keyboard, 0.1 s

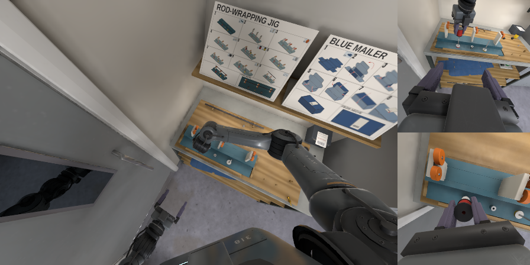R 16 828 248, 1 96 30, 100 0 -3, 36. L -111 756 -49, 47 42 78, 86 0 -51, 94. Base. Camera 957, 0 93 36, 100 0 0

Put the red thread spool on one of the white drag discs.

R> f2 x6
